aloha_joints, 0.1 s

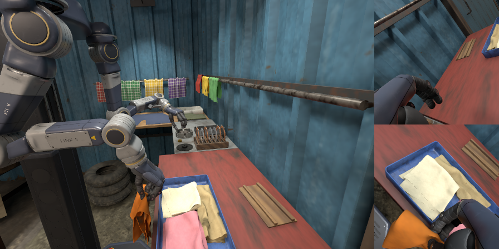R joints -12 -27 19 118 18 -77 -19, 258 -214 926, -35 -1 -94, 91 25 -34, 0, tips 17 44 122, 23 57 125, 6 54 124, -10 43 56, -22 42 51. L joints 50 7 1 86 59 -96 -90, 403 316 973, 27 -26 -93, -66 65 -37, 45, tips 15 -17 124, 24 -77 125, 7 -77 125, -10 -40 66, -21 -39 60. Torso joints 766. Base. Camera 359 -689 1290, 8 95 -29, 99 -10 -5
[0.865, 0.126, 0.018, 1.498, 1.031, -1.672, -1.571, 0.47, 0.015, -0.017, 0.124, 0.024, -0.077, 0.125, 0.007, -0.077, 0.125, -0.010, -0.040, 0.066, -0.021, -0.039, 0.060, -0.209, -0.463, 0.325, 2.051, 0.316, -1.348, -0.327, 0.00, 0.017, 0.044, 0.122, 0.023, 0.057, 0.125, 0.006, 0.054, 0.124, -0.010, 0.043, 0.056, -0.022, 0.042, 0.051, 0.766, 0.000, 0.000, 0.000]

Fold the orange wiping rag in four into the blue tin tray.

[0.865, 0.126, 0.018, 1.498, 1.031, -1.672, -1.571, 0.47, 0.015, -0.017, 0.124, 0.024, -0.076, 0.125, 0.006, -0.077, 0.125, -0.010, -0.041, 0.066, -0.021, -0.040, 0.059, -0.217, -0.393, 0.329, 2.000, 0.290, -1.360, -0.317, 0.00, 0.018, 0.058, 0.116, 0.022, 0.049, 0.122, 0.005, 0.046, 0.120, -0.011, 0.043, 0.056, -0.021, 0.042, 0.051, 0.766, 0.000, 0.000, 0.000]
